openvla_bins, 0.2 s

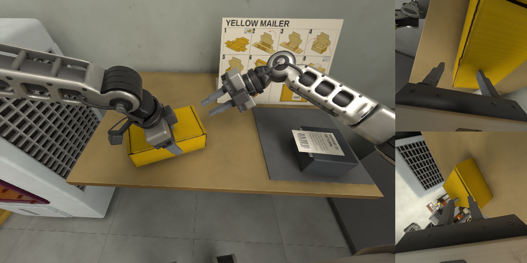R 34 -72 481, -82 41 40, 58 62 53, 32. L -68 19 453, 28 43 86, -34 -79 51, 75. Base. Head -6 50. Camera 443, 0 -64 -77

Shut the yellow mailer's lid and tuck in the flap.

128 128 128 128 128 128 73 129 132 131 115 131 126 173 128 128 128 128 128
